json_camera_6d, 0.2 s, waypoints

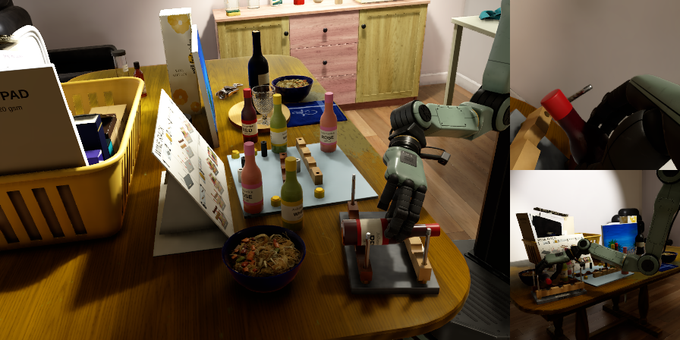R 275 117 925, -34 94 9, -10 6 -99, 44, tips 21 25 148, 31 88 150, 8 89 150, -13 52 67. Base. Camera 666, -6 -88 -47
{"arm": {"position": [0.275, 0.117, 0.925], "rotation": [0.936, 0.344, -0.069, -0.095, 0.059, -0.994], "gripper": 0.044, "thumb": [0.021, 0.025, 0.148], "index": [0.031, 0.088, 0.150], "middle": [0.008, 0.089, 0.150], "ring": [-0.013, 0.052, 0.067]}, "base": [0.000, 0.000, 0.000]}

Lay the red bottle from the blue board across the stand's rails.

{"arm": {"position": [0.276, 0.118, 0.926], "rotation": [0.934, 0.350, -0.067, -0.092, 0.055, -0.994], "gripper": 0.029, "thumb": [0.022, 0.060, 0.138], "index": [0.028, 0.070, 0.146], "middle": [0.007, 0.070, 0.144], "ring": [-0.013, 0.052, 0.067]}, "base": [0.000, 0.000, 0.000]}
